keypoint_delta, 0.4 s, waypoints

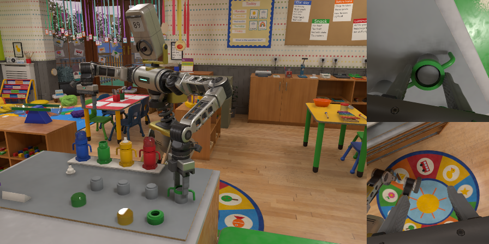R -518 349 1558, 0 100 0, -92 0 40, 65. L -7 512 943, 0 100 0, 49 0 -87, 52. Base. Camera 571, 0 27 96, 100 0 0

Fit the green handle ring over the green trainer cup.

R499500500501499500501499500 L490458510498500503502500494 B500500500
